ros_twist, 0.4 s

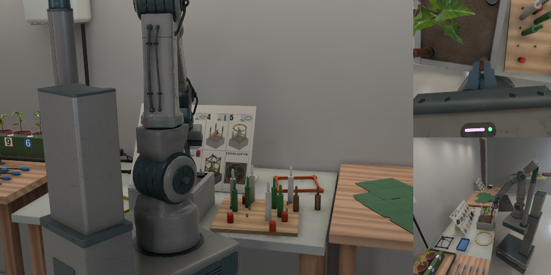R 329 228 930, 23 19 -95, 65 -76 0, 6. Base. Camera -651 -845 1367, 69 69 -24, 70 -71 -3

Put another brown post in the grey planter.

twist: {linear: {x: 0.004, y: 0.003, z: -0.050}, angular: {x: 0.00, y: 0.00, z: 0.00}}
gripper: {position: 0.000}
cmd_vel: {linear: {x: 0.000, y: 0.000}, angular: {z: 0.000}}
